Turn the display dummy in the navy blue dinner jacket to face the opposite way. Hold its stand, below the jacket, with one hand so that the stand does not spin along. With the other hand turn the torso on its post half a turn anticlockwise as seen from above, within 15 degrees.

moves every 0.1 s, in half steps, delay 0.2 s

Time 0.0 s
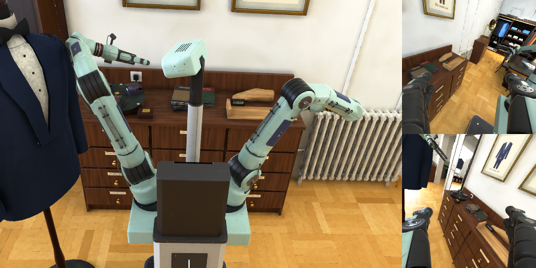C536 R619712633423518561554468578152t500408677i515590678m485590678e600665553 L437684651586538535548469418152t500592677i515409678m485409678e413663545

hold
R490496507500498500500 L507512502499502502500t500496500i500504500m500504500
R475492516498494499500 L520532504496504507500t500493500i500508500m500508500
R454486528496490499500 L530558510492504515500t500490500i500510500m500510500
R437480540493486498500 L535580513489506520500t500489500i500510500m500510500
R424478546493486498500 L531594514488506522500t500490500i500510500m500510500
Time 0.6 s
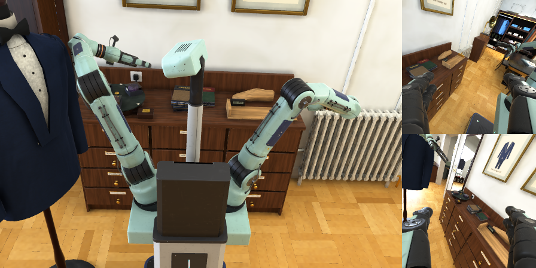C536 R616711635421519559552469580152t500408677i515590678m485590678e600664553 L439688651585542533547469417149t500587677i515416678m485416678e413663546

R417474545495486497500 L523600514488506522500t500492500i500511500m500511500
R413474543493486498500 L512602511488506522500t500494500i500511500m500511500
R413474543493486496500 L503602510487504520500t500495500i500511500m500511500
R412474541495486497500 L495604510487502520500t500494500i500511500m500511500
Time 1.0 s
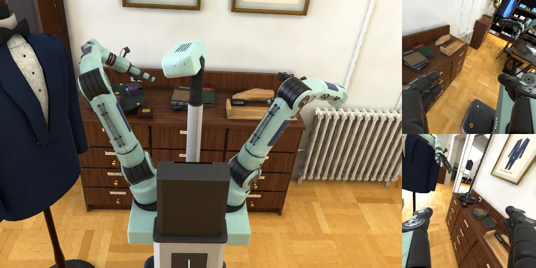C536 R600706644416522549542472586152t500408677i515590678m485590678e597663552 L445709654579557525548469418124t500575677i515428678m485428678e413663550

R409474537495486497500 L490604507487502520500t500493500i500511500m500511500
R408472534493488498500 L483602505487502519500t500492500i500511500m500511500
R407472532495490497500 L478602504487502519500t500492500i500511500m500511500
R406472528495490497500 L475602501487502519500t500491500i500510500m500510500
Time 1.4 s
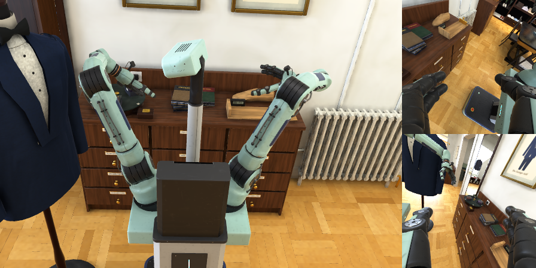C536 R580701652411526538532475592152t500408677i515590678m485590678e595663552 L444731656570569517551469420104t500567677i515441678m485441678e411664557

R405472524495492497500 L473600500487502519500t500491500i500505500m500505500
R404472522495492497500 L470600498489502518500t500491500i500503500m500503500
R403472518495492497500 L467600495489502518500t500491500
R403472516498492499500 L465598494487500519500t500501500i500503500m500503500
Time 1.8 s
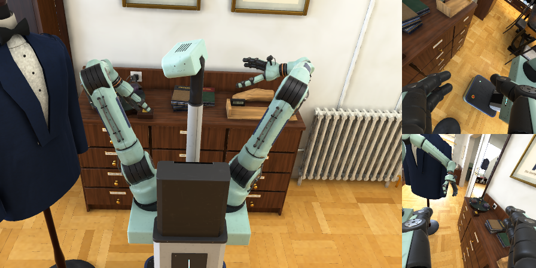C536 R560695657409530530524479595152t500408677i515590678m485590678e594662553 L438753656561578509553467422083t500557677i515451678m485451678e409666566

R401472513498494499500 L462596492487500520500t500492499i500510499m500510499
R402472508498494499500 L462594490489500520500t500498500i500501500m500501500
R401472504498496499500 L459594487489502520500t500495500i500502500m500502500
R400472500498496499500 L458594485487502520500t500499500i500495500m500495500
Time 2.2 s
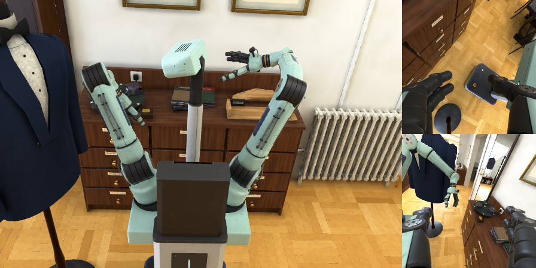C536 R539689660408532523518482597152t500408677i515590678m485590678e594662556 L430774654551586501557467424072t500551677i515456678m485456678e407670576

R399472497498496499500 L458592483487502520500i500497500m500497500
R400472494498496501500 L455590482487500520500
R401474490499496502500 L454590478488500522500t500501500
R400474486 L451590477488502522500
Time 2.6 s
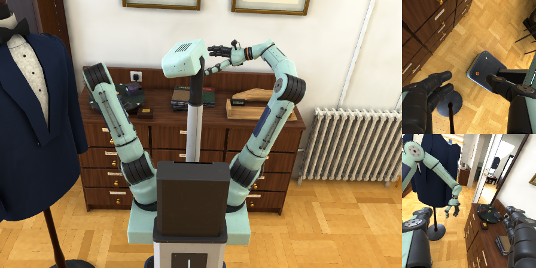C536 R518683660408534519514484598152t500408677i515590678m485590678e593662558 L421794651539592492560468427072t500548677i515454678m485454678e406675586

R399474484501498502500 L451588475488502522500
R400474480499498502500 L450584471487502525500
R401476475499498502500 L449582469487502525500
R402478473501498504500 L447582468487504525500
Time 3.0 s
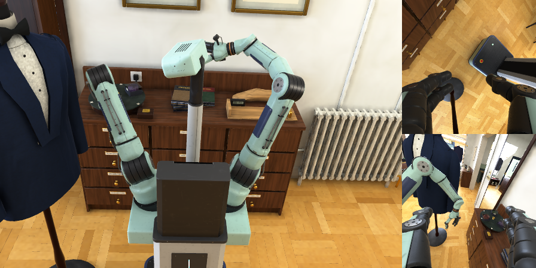C536 R497678657407533516511485598152t500408677i515590678m485590678e593662562 L410813645524595483564471429073t500549677i515453678m485453678e405681596

R401480469502498506500 L444580465487504527500
R400484467502498506500e494504529 L443576463485504527500
R402488464500498506500 L442572461485504527500
R404492464500498506500 L442568461486504529500
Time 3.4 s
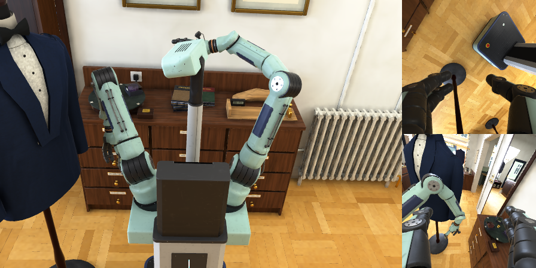C536 R475673651406531514510485598152t500408677i515590678m485590678e591663567 L398830638507596472567475430073t500549677i515453678m485453678e407689608

R402496458502498506500 L441566457486506529500
R402502458502498508500 L439562456484506530500
R405510459502498508500 L438558454484506530500
R406524463500498506500 L438552454484508532500
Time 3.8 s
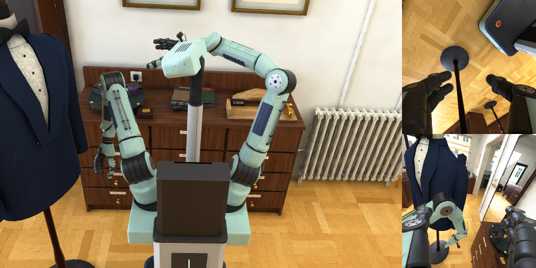C536 R455671642404527512508485599152t500408677i515590678m485590678e588664575 L385845628487592462569481431073t500549677i515453678m485453678e412699620

R406534465500498506500 L440546453484508530500
R410546470501498504500 L445538454486508529500
R413556476501498502500 L448534457487506527500
R418568478500498500500 L451528460487506525500
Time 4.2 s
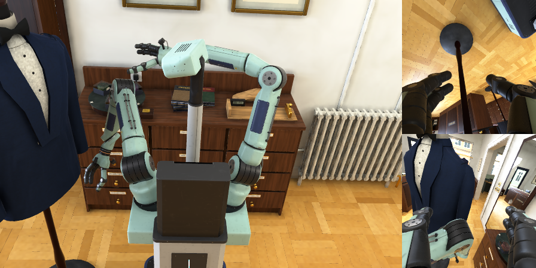C536 R435676634403523510507485599152t500408677i515590678m485590678e581665584 L372855618468582452570487429073t500549677i515453678m485453678e420714633

R426574482 L454524464488506522500e541572534
R431582485499500498500 L459520466490508522500e540568528
R436586488499500496500 L461518468490506522500
R438590489498500494500 L464514469489506520500
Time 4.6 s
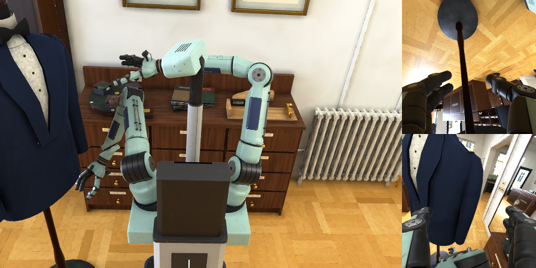C536 R418690630403523508505486599152t500408677i515590678m485590678e571668596 L361861610453571447568492428073t500549677i515453678m485453678e429729641

R443592490496500495500 L466514470491506517500
R446592487496500495500 L466512470492506517500
R448592486498500494500 L466510470492506517500
R450592486498500492500 L469510472492508517500
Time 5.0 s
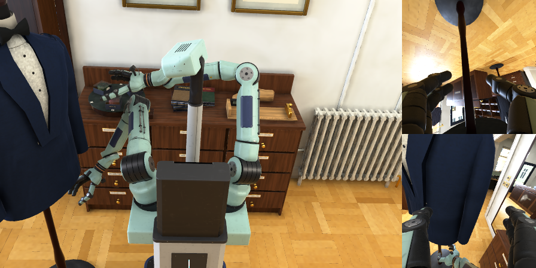C536 R405709627404526508504487599152t500408677i515590678m485590678e560674607 L353864603442560445566495425073t500549677i515453678m485453678e435743646

R452594485496502493500 L469510472490506515500
R456586486496502495500 L471508473492506515500
R461578487499502496500 L474506474493506512500
R468562491499502496500 L479504479495504510500
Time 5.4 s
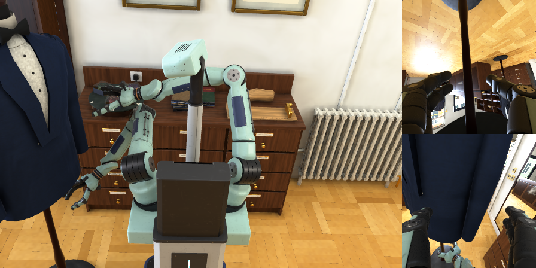C536 R394728624405531507504490599152t500408677i515590678m485590678e547682616 L346866597433549444563498423073t500549677i515453678m485453678e441757647

R479546492 L485502486497504509500
R488526495 L491502492
hold
R500500500
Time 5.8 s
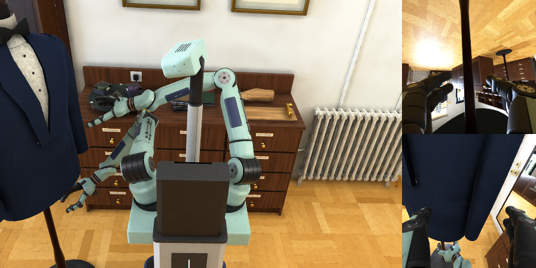C536 R388741622406533508505490599152t500408677i515590678m485590678e538689621 L342867593428542445561500421073t500549677i515453678m485453678e445767647

hold
hold
R497502503 L483510491498500501500t500498500i500502500m500502500
R495502504 L465520479t500495500i500505500m500505500
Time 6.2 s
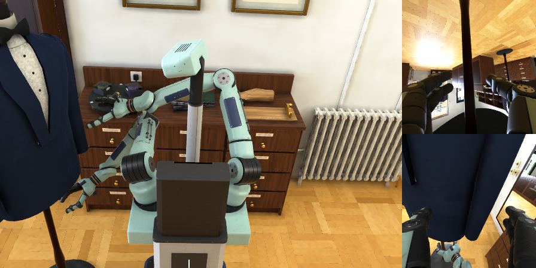C536 R388741622406533508505490599152t500408677i515590678m485590678e537690622 L342867593428542445561500421073t500549677i515453678m485453678e445768647

R488506503 L454526472499502502500
R486506502 L452528471t500495500i500505500m500505500
R488506503 L450528467499502502500t500495500i500505500m500505500
R487504504 L450526467t500495500i500505500m500505500
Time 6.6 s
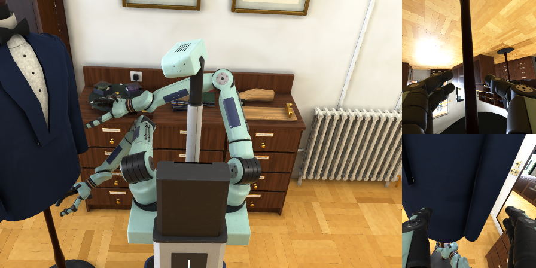C536 R386742623406533508505490599152t500408677i515590678m485590678e536691622 L334871589427540445560500420065t500545677i515457678m485457678e441774646

R487506504500502500500 L460522470498502501500t500495500i500505500m500505500
R487506504 L470516476t500495500i500505500m500505500
R489506505 L478512482t500494500i500505500m500505500
R487508506499500502500 L485510486501502502500t500494500i500505500m500505500
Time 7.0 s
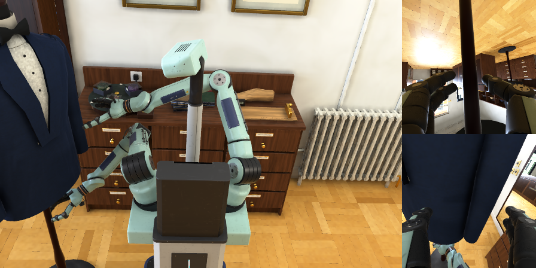C536 R383743623406533508505490599152t500408677i515590678m485590678e533692622 L325876582426539445560499420055t500539677i515462678m485462678e434784643

R487508504 L492504494t500494500i500505500m500505500
R488506503 Lt500494500i500505500m500505500
R488506503 Lt500499500i500505500m500505500
R488508503500502500500 L500500500i500501500m500505500
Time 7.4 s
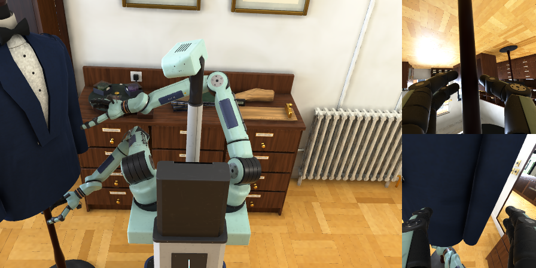C536 R380745625406532508506491599152t500408677i515590678m485590678e531695624 L322878580426539445559500419043t500534677i515468678m485468678e433789641

R489506505 Lm500505500
R492504502 Lm500505500
R496502501 Lt500495498i500504499m500502499
Lt500487496i500509497m500507497
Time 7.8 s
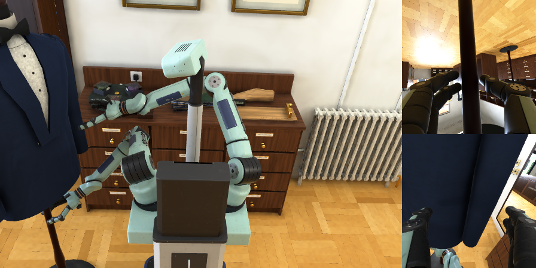C536 R378746625406532509506491599152t500408677i515590678m485590678e528696624 L322878580426539445559500419041t500534677i515469678m485473678e433789641

R500500500 Lt500480494i500515496m500513496
Lt500479493i500516495m500515495
hold
hold
R482506497501498502500
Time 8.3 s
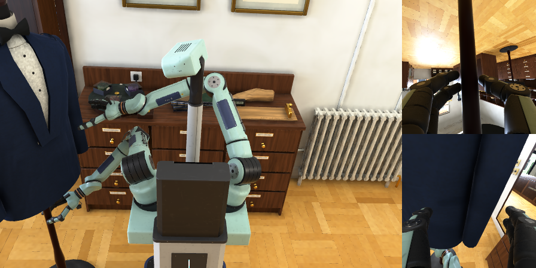C536 R378746625406532509506491599152t500408677i515590678m485590678e528697624 L322878580426539445559500419037t500531676i515470678m485474678e433789641

R463512496 Li500516496
R454514507501502502500
R460508518499506504500
R471504523499506504500
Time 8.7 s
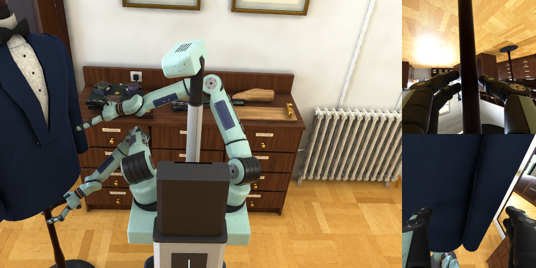C536 R373748625406532508506491599152t500408677i515590678m485590678e524699624 L322878580426539445559500419037t500531676i515470678m485474678e433789641

R480502525499508504500
R479502521500510506500
R482500522500512506500
R480500531498514507500
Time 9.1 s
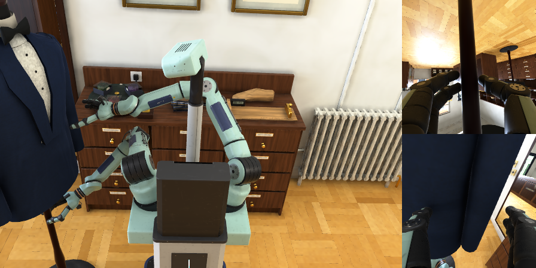C536 R367749630405529512510491599152t500408677i515590678m485590678e519704625 L322878580426539446559500419037t500531676i515470678m485474678e433789641

R476502538498516507500
R473504541498518509500
R470504540498520509500
R463504536498520509500
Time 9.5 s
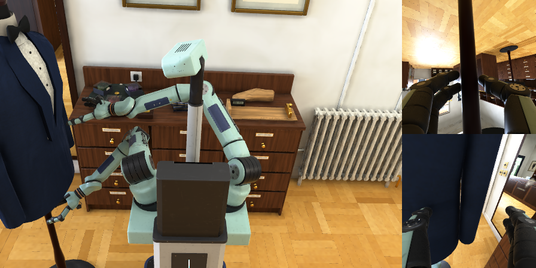C536 R362749637405525520519493598152t500407676i515590678m485590678e515709626 L322878580426539446559500419037t500531676i515470678m485474678e433789641

R455502530499520511500
R444504521499520511500
R440502516499522511500
R444502508499520511500
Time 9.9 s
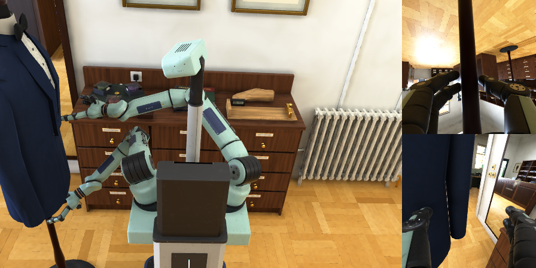C536 R354750645407519533532496594152t500408676i515590678m485590678e507716625 L322878580426539446559500419037t500531676i515470678m485474678e433789641

R455502503498516509500
R470504503500514506500
R482504503500512506500
R494504502499510504500e486522496
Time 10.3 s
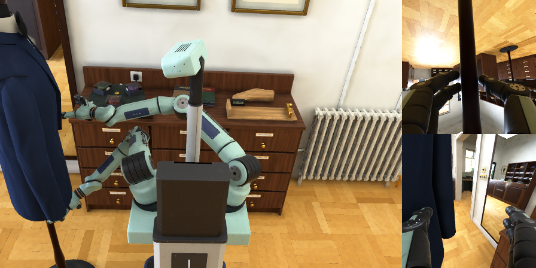C536 R343751647411514544544500590152t500408677i515590678m485590678e493724618 L322878580426539446559500419037t500531676i515470678m485474678e433789641

R508502506501508504500
R531500505501506502500
R552498501
R574490489499500498500
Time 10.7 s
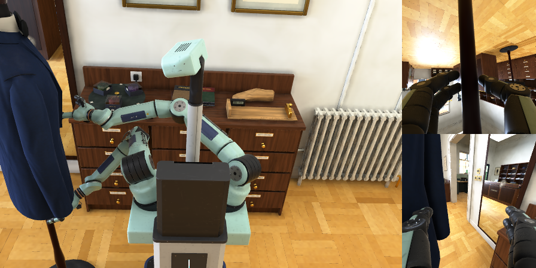C536 R343751648414511550550501587152t500408677i515590678m485590678e490728616 L322878580426539446559500419037t500531676i515470678m485474678e433789641

R584486473499496496500
R583480450497496497500
R578478433494496495500
R570476419494496493500
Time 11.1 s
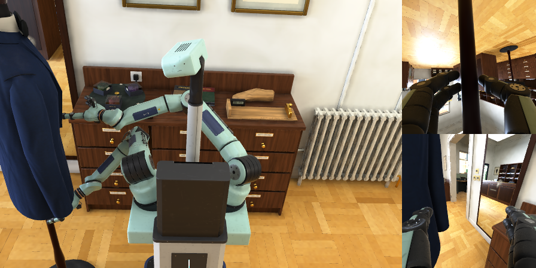C536 R358749644414513549549501587152t500408677i515590678m485590678e502721624 L322878580426539445559500419037t500531676i515470678m485474678e433789641

R566474414494496493500
R564476412494496495500e540446488
R566476412494496495500e540448486
R563478410494496495500e534448482
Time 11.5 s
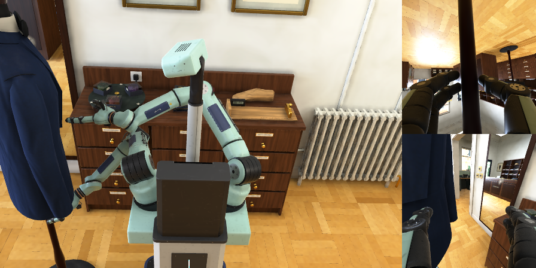C536 R373744627413517546547503588152t500408677i515590678m485590678e513709625 L322878580426539445559500419037t500531676i515470678m485474678e433789641

R558478408494496495500e528446475
R551480404494494495500e518450470
R543480398494494495500e510452464
R533480394495494497500e500456456
